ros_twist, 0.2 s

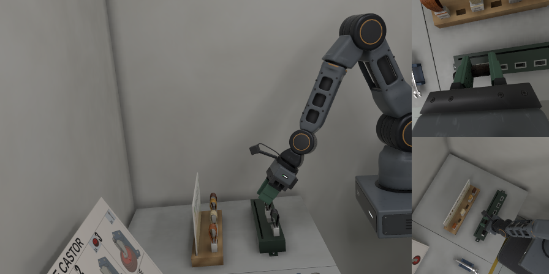R 468 105 133, 62 6 -78, 10 -100 0, 30. Camera 451 1373 602, 13 -97 -22, -99 -11 -10

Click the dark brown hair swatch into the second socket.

twist: {linear: {x: -0.021, y: 0.000, z: -0.017}, angular: {x: 0.00, y: 0.00, z: 0.00}}
gripper: {position: 0.000}
